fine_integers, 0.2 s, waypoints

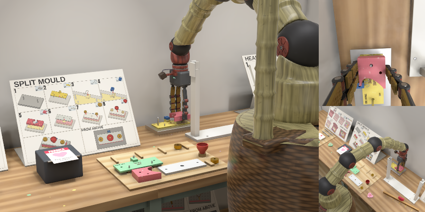R 768 -165 61, 0 0 -100, -99 10 0, 59. Camera -741 959 604, 80 -54 -26, -56 -83 -1
76757,-16471,6138,-21026,23341,33,5882

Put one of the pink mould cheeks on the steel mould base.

76943,-16450,6052,-21029,23342,21,4911
